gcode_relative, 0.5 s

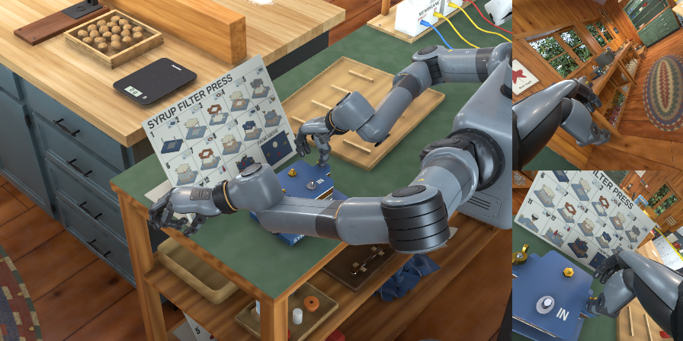R 506 28 138, 2 0 -100, 97 -23 2, 43, tips 16 16 123, 26 76 125, 6 76 125, -13 40 67. L 542 507 266, 36 24 -90, -78 -45 -44, 46, tips 17 -15 124, 26 -78 125, 6 -78 125, -13 -40 67. Base. Camera -220 1238 1294, 46 -61 -65, -81 -58 -3

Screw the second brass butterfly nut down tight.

T1 G91 G1 X25.3 Y-16.4 Z-0.1 A0.0 B0.0 C0.0 S29.9
T1 M100 (thumb) 0.0 1.5 0.2
M100 (base) -0.2 0.0 0.0
